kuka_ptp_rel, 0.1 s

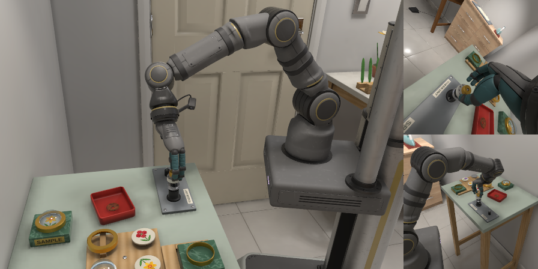R joints -21 29 4 87 39 67 -103, 417 282 905, 0 0 -100, -37 93 0, 34, tips 13 16 104, 18 63 105, 3 62 105. Torso joints 468. Base. Camera 314 1001 1368, 6 -89 -45, -100 -8 4

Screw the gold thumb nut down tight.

; hold
